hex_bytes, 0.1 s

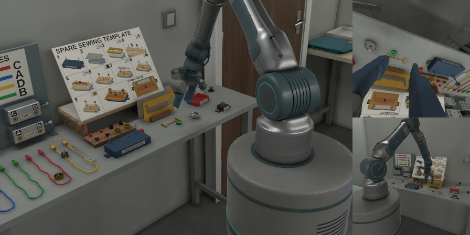R -26 695 1529, -35 92 17, -69 -13 -72, 52. Camera 832, -2 44 90, 100 4 0

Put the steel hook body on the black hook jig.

7E96F28708107B279C6C1
